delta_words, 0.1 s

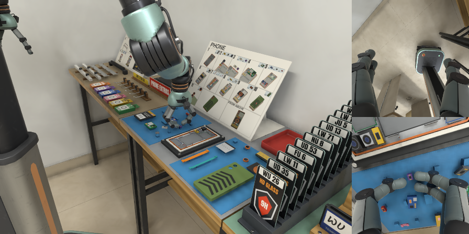R 13 490 867, 0 100 0, -93 0 -37, 13, tips 0 -15 130, 12 15 131, -12 14 131. L -687 255 1104, 0 100 0, 99 0 -12, 126, tips 0 75 145, 12 -74 147, -12 -74 147. Base. Camera 1283, 0 46 89, 100 0 0

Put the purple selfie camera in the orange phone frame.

R right 0 close 9t500505500i500495500m500495500 L right 0 tipaway 0 B500500500
